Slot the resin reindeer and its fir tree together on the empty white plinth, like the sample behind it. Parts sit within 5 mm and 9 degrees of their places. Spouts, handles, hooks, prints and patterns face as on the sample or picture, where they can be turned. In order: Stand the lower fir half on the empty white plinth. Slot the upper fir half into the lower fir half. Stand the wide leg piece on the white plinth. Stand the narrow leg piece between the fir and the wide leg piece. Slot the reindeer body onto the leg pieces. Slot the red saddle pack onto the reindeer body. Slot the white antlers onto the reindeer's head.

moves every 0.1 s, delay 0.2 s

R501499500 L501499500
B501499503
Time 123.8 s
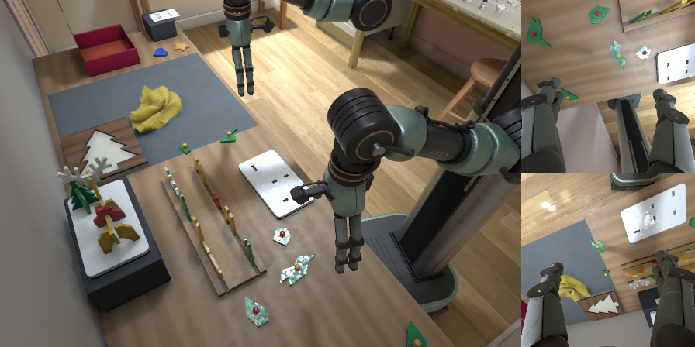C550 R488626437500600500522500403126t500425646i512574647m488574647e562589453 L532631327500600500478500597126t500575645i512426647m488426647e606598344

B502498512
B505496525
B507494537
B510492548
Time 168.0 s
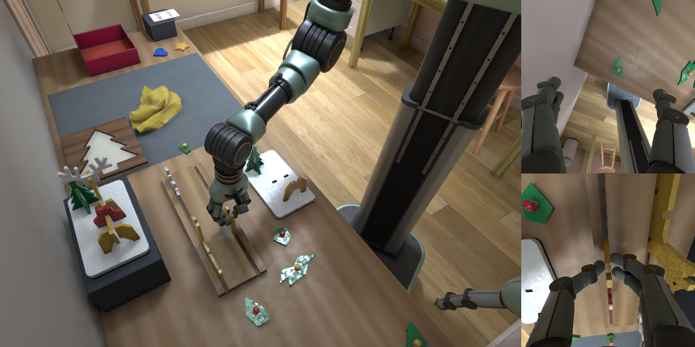C550 R482676361495600496414494450006t500488646i512510647m488512647e533600425 L586630283500600500418500557126t500575645i512426647m488426647e629597345

Rt500515492i500488494m500488494
Rt500524486i500480490m500482490
Rt500526484i500478489m500480489
hold
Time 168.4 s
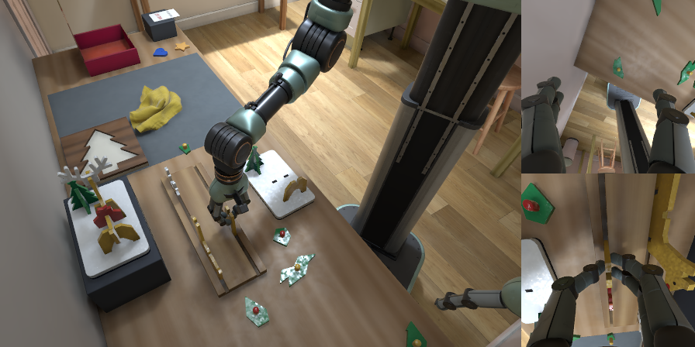C550 R482676361495600497414494450002t500490646i512509647m488509647e533600425 L586630283500600500418500557126t500575645i512426647m488426647e629597345

Rm500480490
hold
hold
R502492502500504500500
R503484503500509500500
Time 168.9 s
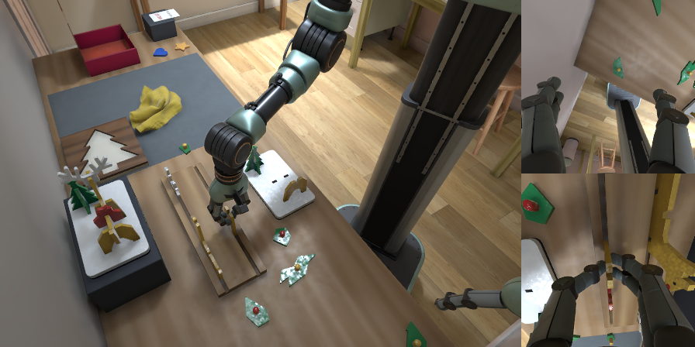C550 R482676361495600496414494450001t500491645i512509646m488509646e533600425 L586630283500600500418500557126t500575645i512426647m488426647e629597345

R505472506500514500500
R508464510500517499500
R511466513500519499500
R513476515500519499500
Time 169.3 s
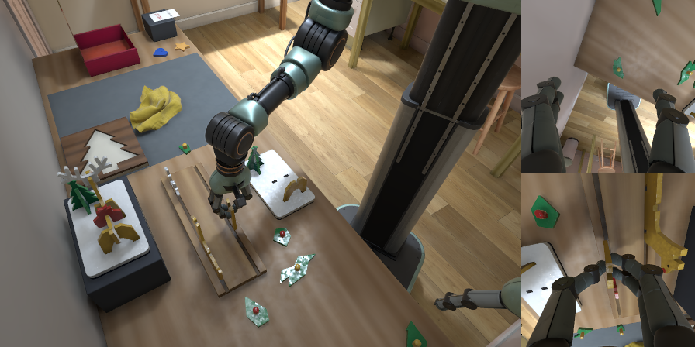C550 R484668362494600497407494463001t500491645i512508646m488509646e534600427 L586631283500600500418500557126t500575645i512426647m488426647e629597345

R515487518500519499500
R517494520500520499500
R519499523500520499500
R519500523500519500500
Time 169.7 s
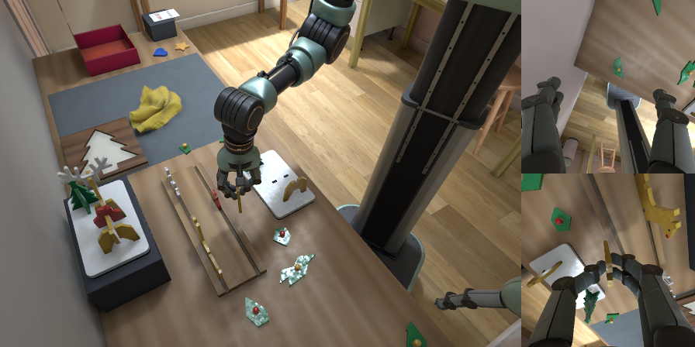C550 R489659369495600499401495489001t500491645i512508646m488509646e537600434 L586631283500600500418500557126t500575645i512426647m488426647e629597345

R520500524501519500500
R520499524501519500500
R520499523500519500500
R519499523500519500500
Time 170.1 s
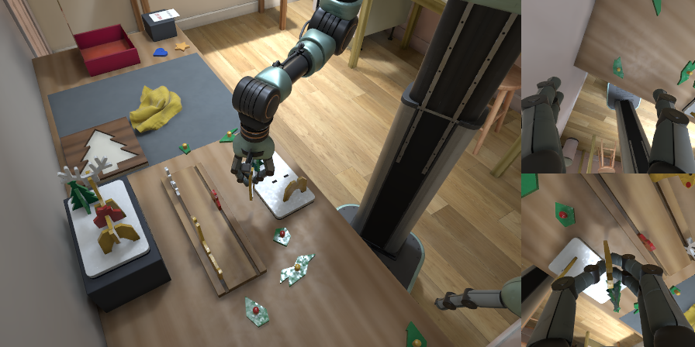C550 R497659378495600500402495517001t500491645i512508646m488509646e543600444 L586630283500600500418500557126t500575645i512426647m488426647e629597345

R519499524500519500500
R519499524501520500500
R519500523501520500500
R519500522500519500500
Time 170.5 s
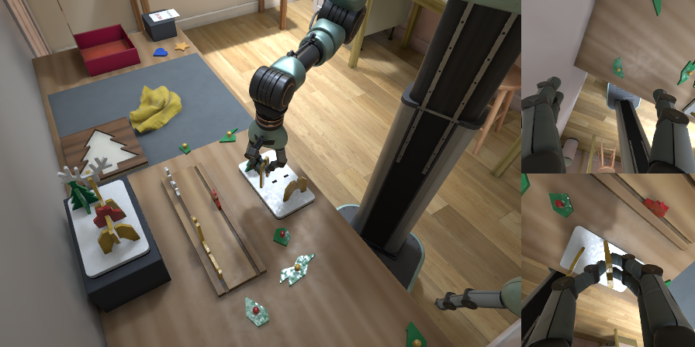C550 R505659388495600502410495543001t500491645i512508646m488509646e549598453 L586630283500600500418500557126t500575645i512426647m488426647e629597345

R517504520500519500500
R514509517500519500500
R512519513500519501500
R510526511500519501500
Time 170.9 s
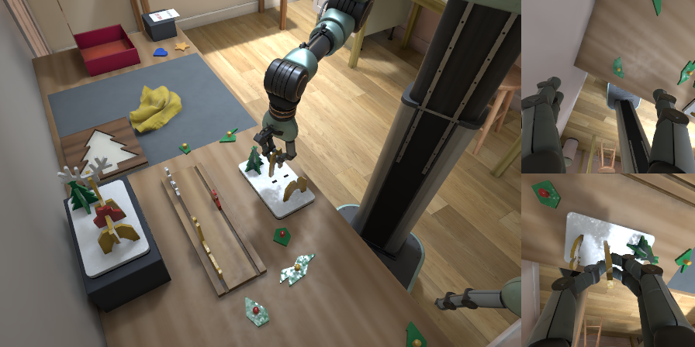C550 R512661396496600504425495566001t500491645i512508646m488509646e555595461 L586630283500600500418500557126t500575645i512426647m488426647e629597345

R507524507501516501500
R504517505500512500500
R502510502500506500500
R501505502500502500500
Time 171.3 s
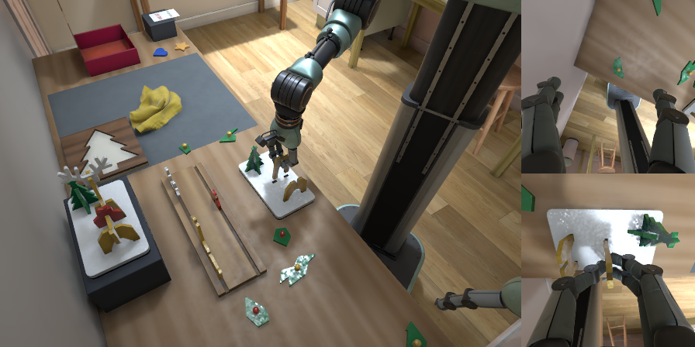C550 R515670400496600505443493582001t500491645i512508646m488509646e559594462 L586630283500600500418500557126t500575645i512426647m488426647e629597345

hold
R500500501
hold
hold
hold
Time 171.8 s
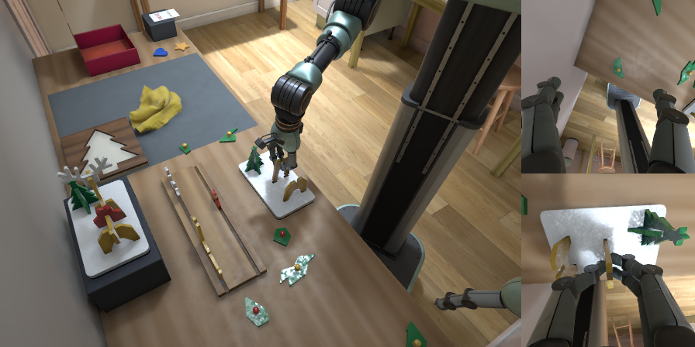C550 R515672400496600505446494584001t500491645i512508646m488509646e560594462 L586630283500600500418500557126t500575645i512426647m488426647e629597345

R501501500500501501500
R501503500501501502500
R502503500
R501502501
R501502501
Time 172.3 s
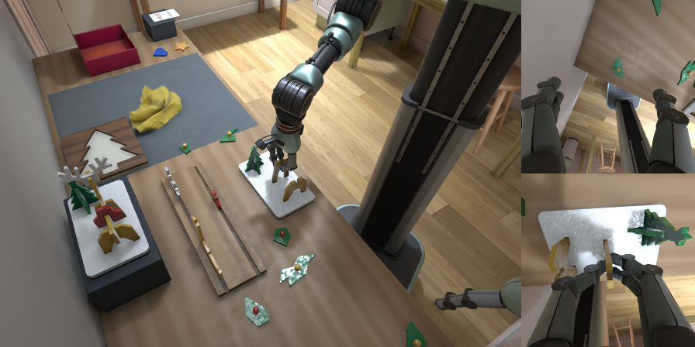C550 R515673400495600506447492585001t500491645i512508646m488509646e560595461 L586630283500600500418500557126t500575645i512426647m488426647e629597345

R500502501
hold
R500501500
R501502500
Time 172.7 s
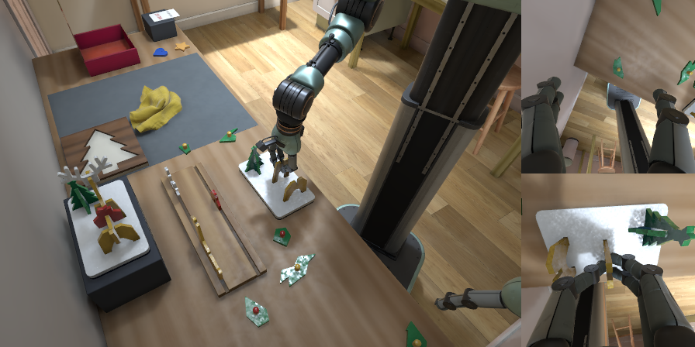C550 R515674400495600506447492585001t500491645i512508646m488509646e561595460 L586630283500600500418500557126t500575645i512426647m488426647e629597345

R501502501
R501501501
hold
hold
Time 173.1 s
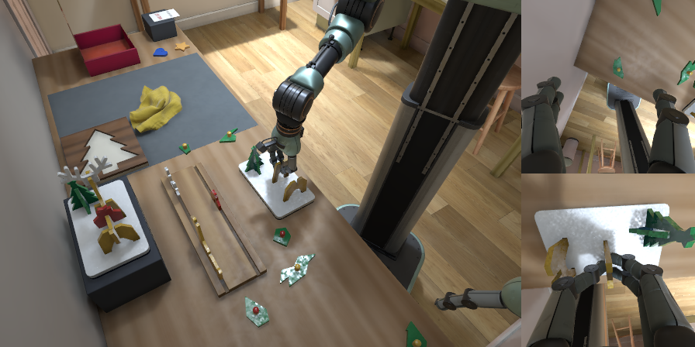C550 R515675400495600506447492585001t500491645i512508646m488509646e561595460 L586630283500600500418500557126t500575645i512426647m488426647e629597345

hold
R501502500t500513494i500488495m500489495
R501504500t500501500i500499500m500499500
Rt500499500i500501500m500501500
R500501501t500498500i500503500m500503500
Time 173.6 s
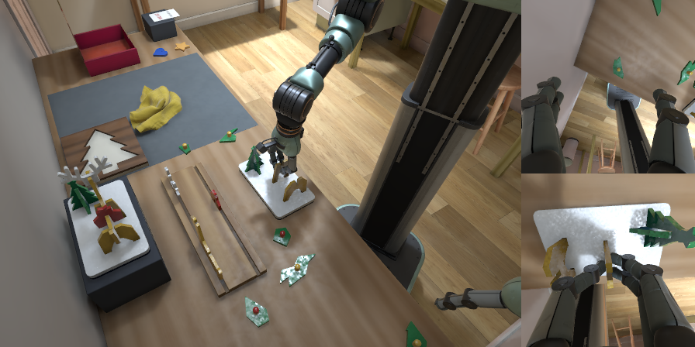C550 R515676400495600506447492585001t500490645i512509647m488509646e561595460 L586630283500600500418500557126t500575645i512426647m488426647e629597345

R500500501t500497499i500504499m500504499
Rt500492500i500509500m500508500
Rt500491500i500508500m500508500
Rt500494500
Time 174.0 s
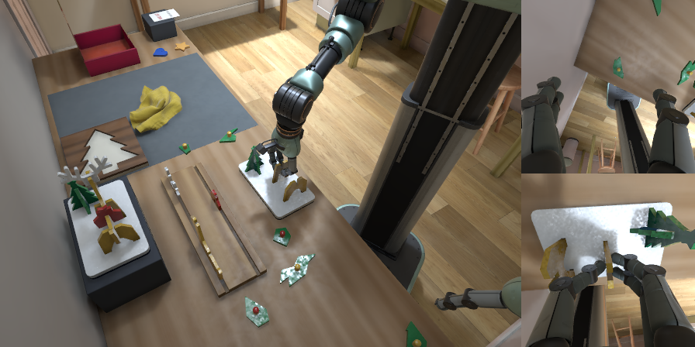C550 R515677400495600506447492585008t500487645i512512646m488512646e561595460 L586630283500600500418500557126t500575645i512426647m488426647e629597345

Rm500502500
hold
R501498500
R501492500
R501484500
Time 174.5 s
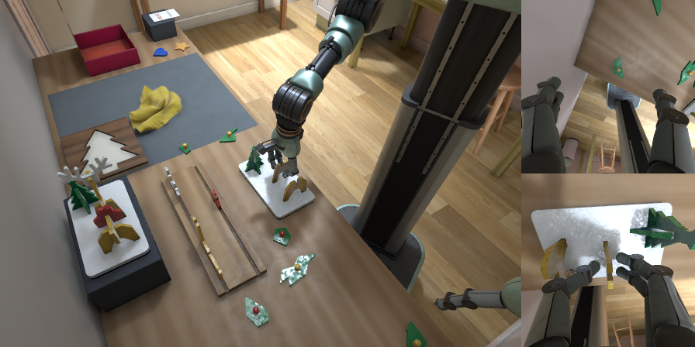C550 R515677400495600506447492585022t500480645i512519647m488519646e561595460 L586630283500600500418500557126t500575645i512426647m488426647e629597345

R499472499500496500500
R497464497500492500500
R493466492500486500500
R490476486500483499500
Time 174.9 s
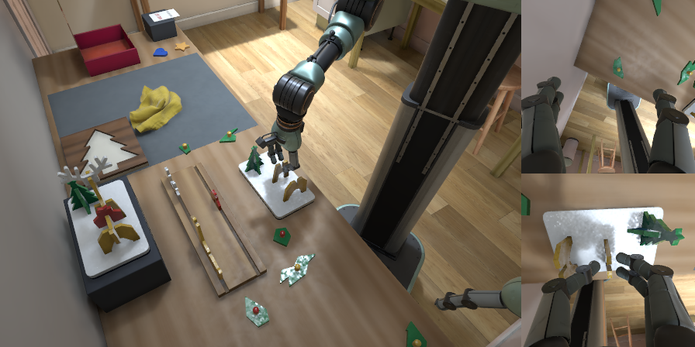C550 R515669399495600506444492583022t500480645i512519647m488519646e561595461 L586630283500600500418500557126t500575645i512426647m488426647e629597345

R486488478500481499500
R482495473500480499500
R480499470500480499500
R478499469500480499500
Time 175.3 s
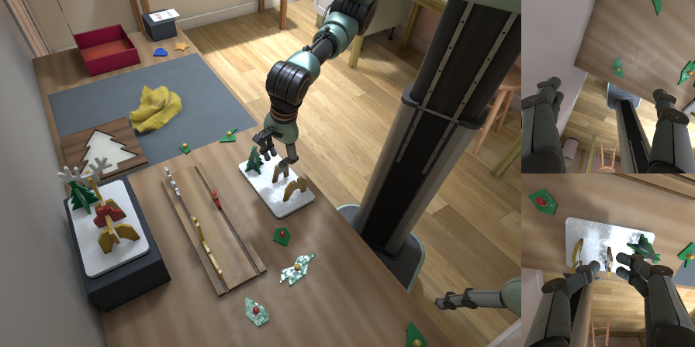C550 R510660393494600504426493567022t500480645i512519647m488519646e557596458 L586630283500600500418500557126t500575645i512426647m488426647e629597345

R478499469500480499500
R477499468499480500500
R479500468499481500500
R478499467500480500500
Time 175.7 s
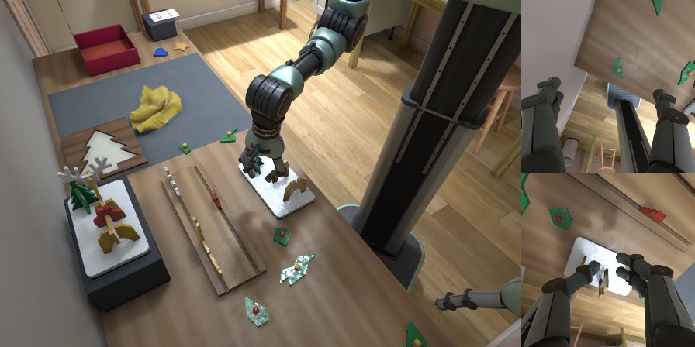C550 R501660380495600503410494543022t500480645i512519647m488519646e549600446 L586630283500600500418500557126t500575645i512426647m488426647e629597345

R478499468500480500500
R477499468500480500500
R478499469499481500500
R477498468499480500500
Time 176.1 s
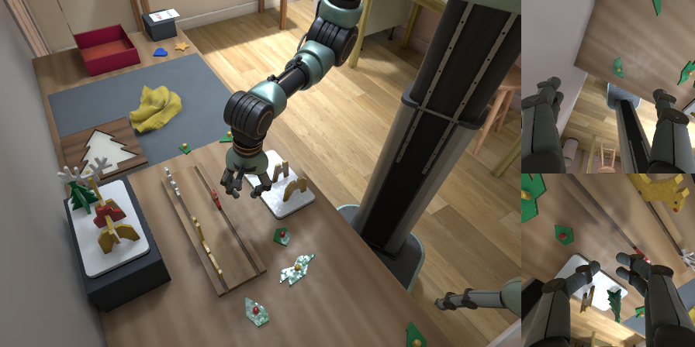C550 R491661366495600501402494517022t500480645i512519647m488519646e541601432 L586631283500600500418500557126t500575645i512426647m488426647e629597345

R478499468500480500500
R478499467500480500500
R480499470500481501500
R481498473499481501500
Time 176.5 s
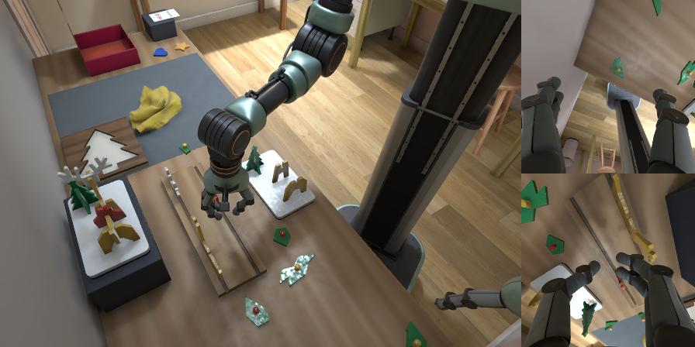C550 R482661353495600500401495488022t500480645i512519647m488519646e533599419 L586630283500600500418500557126t500575645i512426647m488426647e629597345

R484498477499481501500
R487498482499481501500
R492499489500484501500
R495499493500487500500
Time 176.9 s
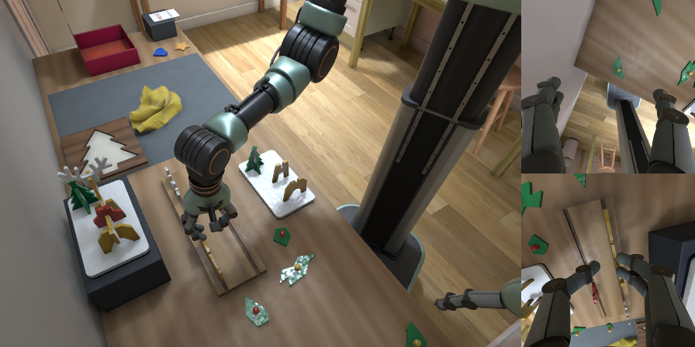C550 R474660342495600498408494462022t500480645i512519647m488519646e525594407 L586631283500600500418500557126t500575645i512426647m488426647e629598345

R498499497500493500500
hold
R501499501
hold
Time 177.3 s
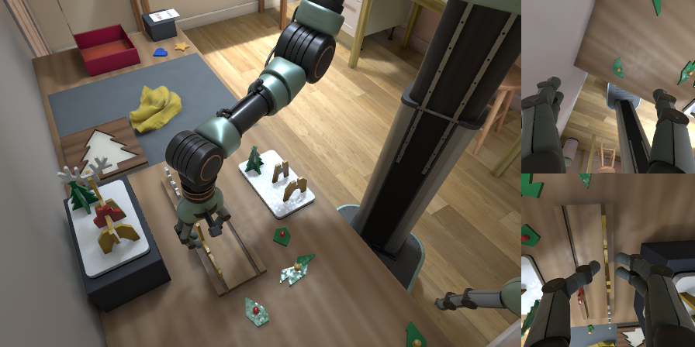C550 R472660339495600497415494448022t500480645i512519647m488519646e523592404 L586630283500600500418500557126t500575645i512426647m488426647e629598345

R501500501
R501505501
R501513501
R502525501
R502534501
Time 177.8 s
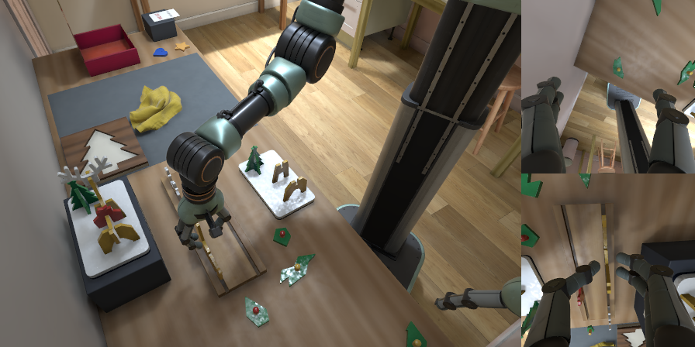C550 R472662339495600497414494449022t500480645i512519647m488519646e523592404 L586630283500600500418500557126t500575645i512426647m488426647e629598345

R501535500
R500531500
R500523500
R501515501
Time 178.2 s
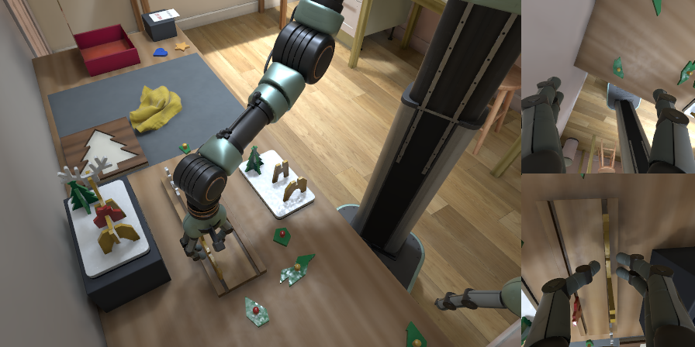C550 R472676339495600497414494449022t500480645i512519647m488519646e522590400 L586630283500600500418500557126t500575645i512426647m488426647e629598345

R501506501
hold
hold
hold
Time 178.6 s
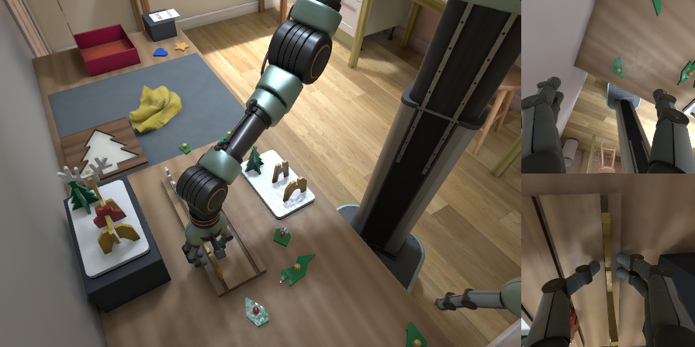C550 R472681339495600497414494449022t500480645i512519647m488519646e520588397 L586630283500600500418500557126t500575645i512426647m488426647e629598345

R501499501
Rt500504500i500495500m500495500
hold
Rt500504500i500495500m500495500
Rt500504500i500495500m500495500
Rt500504500i500495500m500495500
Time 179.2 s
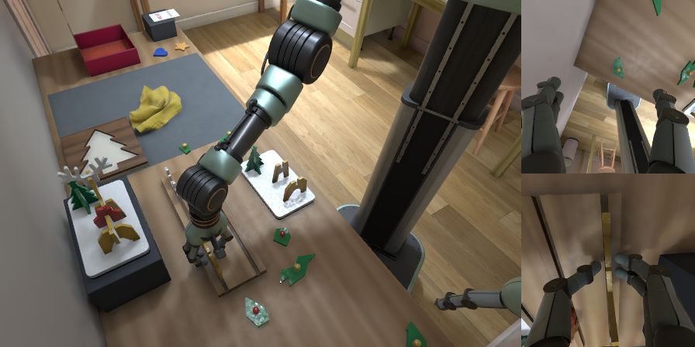C550 R472682339495600497414494449016t500483645i512516647m488516647e520588397 L586631283500600500418500557126t500575645i512426647m488426647e629598345

Rt500504500i500495500m500495500
Rt500504501i500495500m500495500
Rt500504501i500495500m500495500
Rt500501500i500499500m500499500
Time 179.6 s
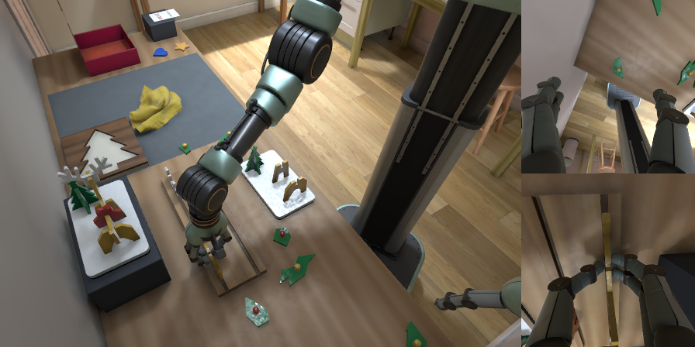C550 R472682339495600497414494449006t500487645i512511647m488511647e520588397 L586630283500600500418500557126t500575645i512426647m488426647e629598345

Rt500510495i500492496m500492496
Rt500519489i500485492m500485492
Rt500526484i500479489m500479489
hold
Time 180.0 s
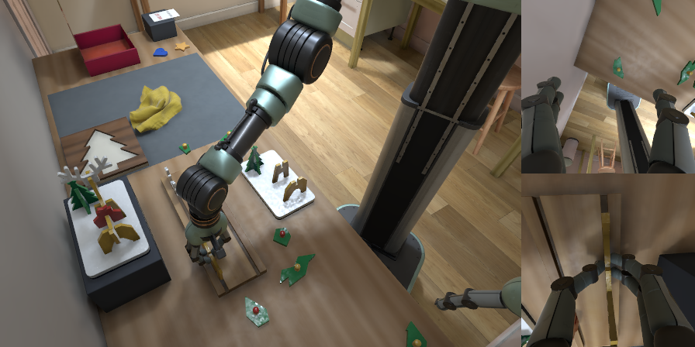C550 R472681339495600497414494449003t500488646i512509647m488509647e520588397 L586630283500600500418500557126t500575645i512426647m488426647e629598345

hold
Rt500524486i500479489
Rm500479489
R501497501
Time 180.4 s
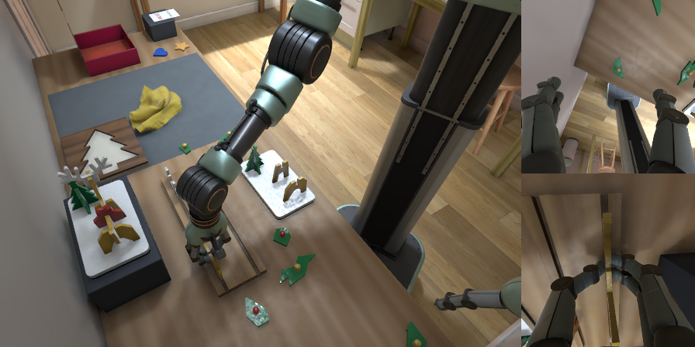C550 R472682339495600497414494449001t500490644i512508646m488508646e520588397 L586630283500600500418500557126t500575645i512426647m488426647e629598345

hold
hold
hold
R502491502
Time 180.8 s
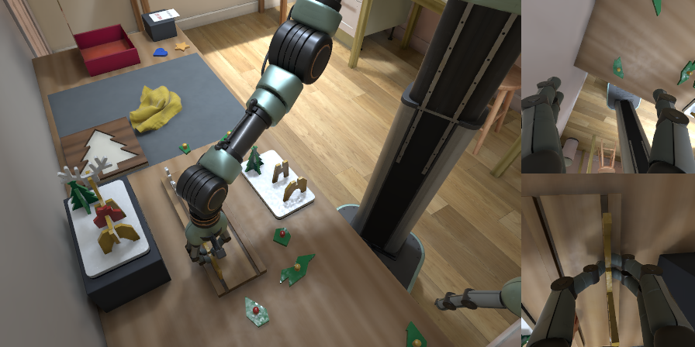C550 R472681339495600497414494449001t500490644i512508646m488508646e520588397 L586630283500600500418500557126t500575645i512426647m488426647e629598345

R504483504
R508473509
R512466514
R516462520
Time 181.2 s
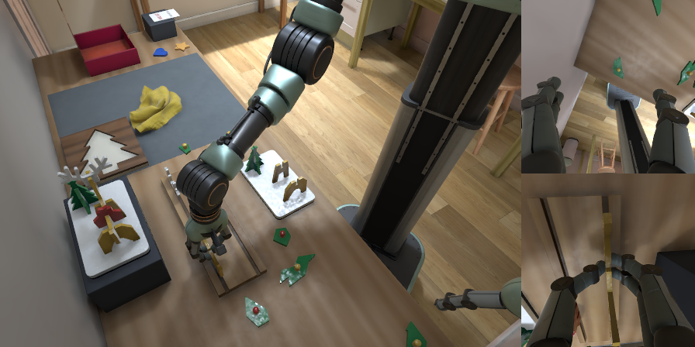C550 R473677339495600497414494449001t500490644i512508646m488508646e521590399 L586631283500600500418500557126t500575645i512426647m488426647e629598345

R521461525
R526464531
R530472536500499500500
R535481541
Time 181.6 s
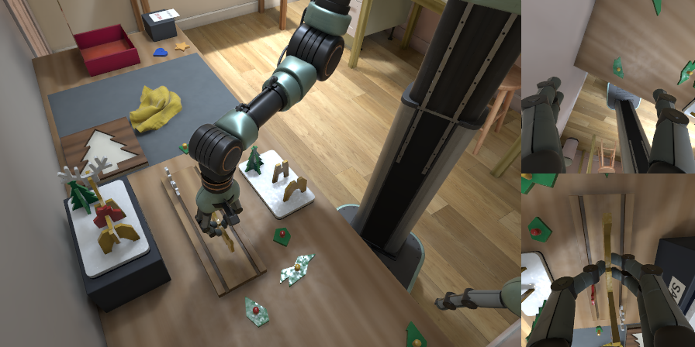C550 R480662348495600497414494449001t500490644i512508646m488508646e529597412 L586630283500600500418500557126t500575645i512426647m488426647e629598345

R537491543
R537497542
R537499542
R537500543500499500500
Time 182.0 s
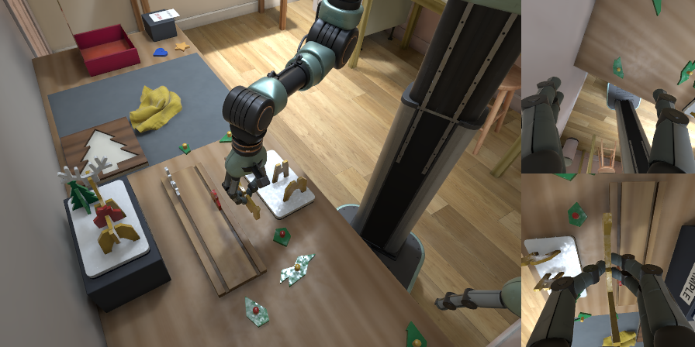C550 R494656365494600496415493448001t500490644i512508646m488508646e541601430 L586630283500600500418500557126t500575645i512426647m488426647e629598345

R537500543
R536500543
R532501539
R525505530
